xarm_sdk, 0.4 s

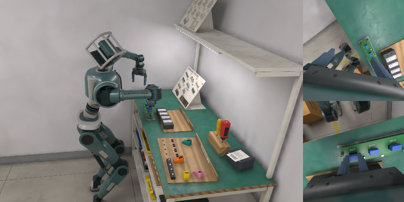R 389 3 51, 0 0 -100, 2 100 0, 25. L 337 260 213, 0 0 -100, 72 -70 1, 110. Base. Camera -8 -1767 997, 20 88 -42, 98 -20 5
right.set_servo_cartesian([389.0, 3.4, 50.9, 179.8, 0.3, 178.7])
right.set_gripper_position(191)
left.set_servo_cartesian([336.8, 259.5, 212.8, 179.7, 0.1, 45.8])
left.set_gripper_position(850)
base.move(0.0, 0.0, 0.0)

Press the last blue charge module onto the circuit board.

right.set_servo_cartesian([387.4, 4.6, 37.6, 180.0, -0.5, 178.7])
right.set_gripper_position(0)
base.move(0.0, -0.2, 0.0)
